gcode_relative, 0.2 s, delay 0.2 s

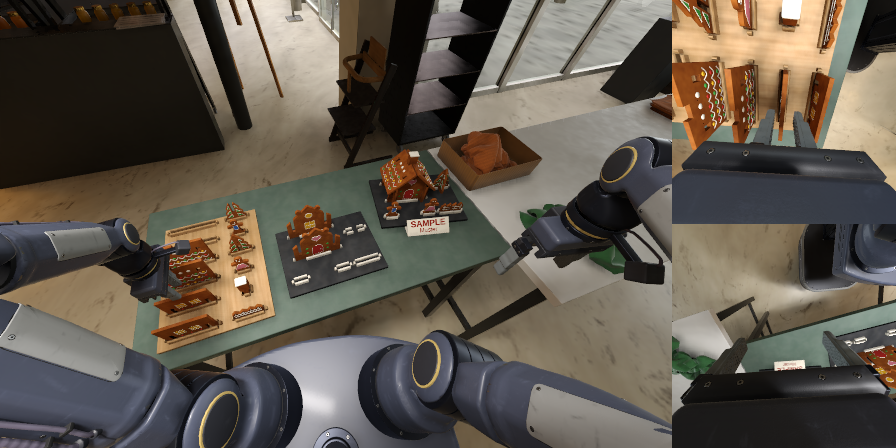R 214 -393 1119, 0 0 -100, 0 100 0, 110. L 326 358 940, 0 -1 -100, -98 -20 0, 26. Base. Camera 44 -8 1537, 59 -7 -81, -12 -99 0

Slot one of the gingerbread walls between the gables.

T1 G91 G1 X0.4 Y-0.2 Z-0.1
T2 G91 G1 X0.2 Y-0.2 Z-4.0
